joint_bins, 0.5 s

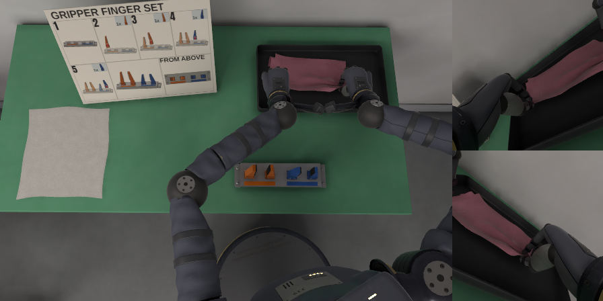R joints 84 65 -102 110 24 -59 87, 602 -350 34, 28 -9 -96, 91 -28 30, 0, tips 15 31 124, 17 47 124, 6 45 64, -10 42 57, -22 42 52. L joints 79 -3 -94 66 29 -56 74, 660 -158 35, 29 -9 -95, -91 28 -31, 0, tips 15 -40 125, 17 -55 126, 7 -45 64, -10 -43 57, -22 -41 52. Torso joints 595. Base. Camera 260 137 1040, 24 -8 -97, -30 -95 0

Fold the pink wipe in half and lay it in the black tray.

125 129 127 132 126 127 131 0 128 128 128 128 128 128 128 127 129 128 128 128 128 128 128 125 130 127 134 128 124 130 1 128 128 128 128 128 128 128 128 128 128 129 129 128 128 128 128 128 128 128
